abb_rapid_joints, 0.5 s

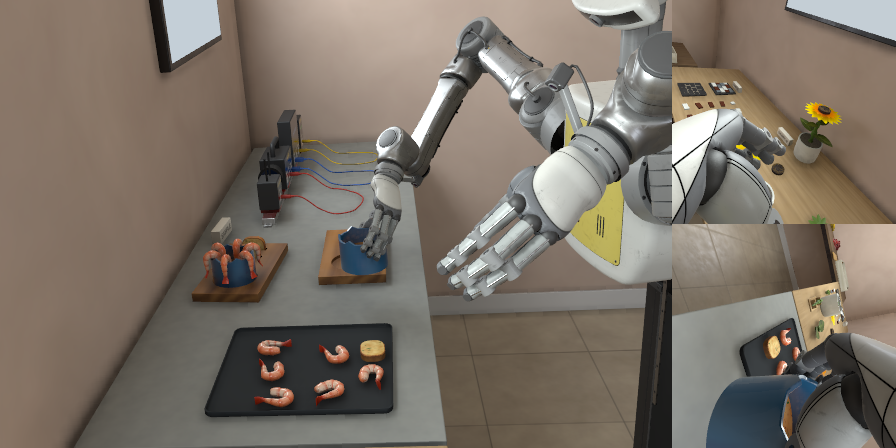R joints 48 108 -91 128 -8 16 21, 448 -361 138, 57 4 -82, -8 100 0, 99, tips 9 -9 133, 25 106 136, 7 108 136, -11 107 132. L joints 90 128 -65 133 -100 59 -64, 461 413 447, 65 -39 -65, -49 -87 3, 104, tips 9 10 133, 25 -112 135, 6 -113 135, -11 -113 131. Torso joints 712. Camera 675 1113 756, -10 -93 -36, -99 13 -7
T_ROB_R: MoveAbsJ [48.3,108.2,-91.3,128.2,-8.1,16.1,21.3], vmax, fine, tool0;
T_ROB_R: g_MoveTo 99.5;
T_ROB_R: Set_thumb [8.9,-9.0,133.3];
T_ROB_R: Set_index [25.4,105.7,136.2];
T_ROB_R: Set_middle [6.6,107.7,135.5];
T_ROB_R: Set_ring [-11.5,106.6,131.7];
T_ROB_L: MoveAbsJ [89.6,127.8,-65.3,133.1,-99.9,59.0,-63.5], vmax, fine, tool0;
T_ROB_L: g_MoveTo 103.7;
T_ROB_L: Set_thumb [8.8,9.9,133.1];
T_ROB_L: Set_index [24.9,-112.5,134.8];
T_ROB_L: Set_middle [6.5,-112.5,135.3];
T_ROB_L: Set_ring [-11.4,-113.2,131.3];
Set_torso [712.0];

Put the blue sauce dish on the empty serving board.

T_ROB_R: MoveAbsJ [47.7,114.0,-90.7,117.5,-4.4,33.3,16.3], vmax, fine, tool0;
T_ROB_R: g_MoveTo 83.0;
T_ROB_R: Set_thumb [6.9,16.4,136.4];
T_ROB_R: Set_index [23.4,90.4,137.3];
T_ROB_R: Set_middle [6.2,90.5,134.6];
T_ROB_R: Set_ring [-10.1,99.5,132.4];
